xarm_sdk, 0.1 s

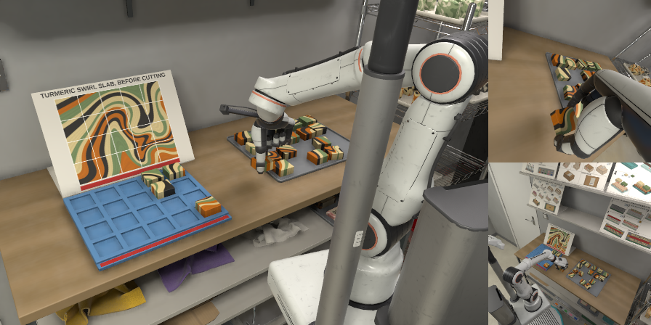R 475 96 95, 1 -1 -100, 88 -48 2, 43, tips 21 22 176, 21 110 178, 9 63 95, -14 59 84, -30 58 76. Base. Camera -507 507 724, 80 -29 -52, -32 -95 4
arm.set_servo_cartesian([474.8, 95.6, 94.9, 179.1, 0.1, 61.6])
arm.set_gripper_position(271)
arm.move_thumb(21.2, 21.7, 176.4)
arm.move_index(21.0, 110.3, 178.4)
arm.move_middle(8.7, 62.7, 94.7)
arm.move_ring(-14.0, 59.4, 83.6)
arm.move_little(-30.5, 58.0, 75.9)
base.move(0.0, 0.0, 0.0)

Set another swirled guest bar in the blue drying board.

arm.set_servo_cartesian([452.7, 147.1, 93.5, 180.2, -0.1, 61.9])
arm.set_gripper_position(178)
arm.move_thumb(21.3, 26.5, 176.0)
arm.move_index(21.4, 104.5, 178.0)
arm.move_middle(8.6, 62.7, 94.6)
arm.move_ring(-14.3, 59.8, 83.2)
arm.move_little(-29.8, 57.9, 75.9)
base.move(-0.1, 0.1, 0.0)
